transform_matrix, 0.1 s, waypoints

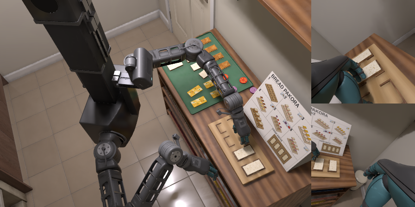R 452 -251 1134, 0 0 -100, 100 0 0, 96, tips 15 -12 123, 21 106 124, 4 106 125, -13 107 122. L 607 54 870, 1 0 -100, -59 81 0, 56, tips 15 -11 125, 23 -82 126, 6 -82 125, -10 -40 65. Base. Camera 541 -692 2404, -23 49 -84, 97 21 -14
right matrix: 0.000 1.000 0.001 0.452 1.000 0.000 0.001 -0.251 0.001 0.001 -1.000 1.134; gripper: 0.096; thumb: 0.015 -0.012 0.123; index: 0.021 0.106 0.124; middle: 0.004 0.106 0.125; ring: -0.013 0.107 0.122
left matrix: -0.806 -0.592 0.005 0.607 -0.592 0.806 0.000 0.054 -0.004 -0.003 -1.000 0.870; gripper: 0.056; thumb: 0.015 -0.011 0.125; index: 0.023 -0.082 0.126; middle: 0.006 -0.082 0.125; ring: -0.010 -0.040 0.065
base: 0.000 0.000 0.000

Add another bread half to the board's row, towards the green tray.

right matrix: 0.000 1.000 0.000 0.452 1.000 0.000 0.001 -0.252 0.001 0.000 -1.000 1.134
left matrix: -0.824 -0.567 0.007 0.586 -0.567 0.824 -0.002 0.087 -0.004 -0.005 -1.000 0.869; gripper: 0.053; thumb: 0.015 -0.015 0.125; index: 0.023 -0.081 0.126; middle: 0.007 -0.080 0.125; ring: -0.010 -0.040 0.064
